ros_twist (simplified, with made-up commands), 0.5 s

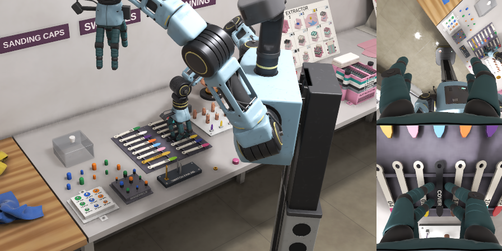R 326 -402 18, 0 0 -100, 65 -76 0, 18, tips 19 -16 131, 19 18 131, -19 18 131, -19 -18 131. L 454 140 624, 0 0 -100, 0 -100 0, 112, tips 19 66 131, 19 -66 131, -19 -66 131, -19 66 131. Base. Camera 187 1280 1168, 5 -84 -55, -100 -8 3

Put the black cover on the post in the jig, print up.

right_twist: {linear: {x: 0.000, y: 0.002, z: -0.002}, angular: {x: 0.00, y: 0.00, z: 0.00}}
right_gripper: {position: 0.007}
right_thumb: {thumb_x: 0.000, thumb_y: 0.007, thumb_z: 0.000}
right_index: {index_x: 0.000, index_y: -0.005, index_z: 0.000}
right_middle: {middle_x: 0.000, middle_y: -0.011, middle_z: 0.000}
right_ring: {ring_x: 0.000, ring_y: 0.011, ring_z: 0.000}
left_twist: {linear: {x: 0.000, y: 0.000, z: 0.000}, angular: {x: 0.00, y: 0.00, z: 0.00}}
left_gripper: {position: 0.112}
left_thumb: {thumb_x: 0.000, thumb_y: 0.000, thumb_z: 0.000}
left_index: {index_x: 0.000, index_y: 0.000, index_z: 0.000}
left_middle: {middle_x: 0.000, middle_y: 0.000, middle_z: 0.000}
left_ring: {ring_x: 0.000, ring_y: 0.000, ring_z: 0.000}
cmd_vel: {linear: {x: 0.000, y: 0.000}, angular: {z: 0.000}}
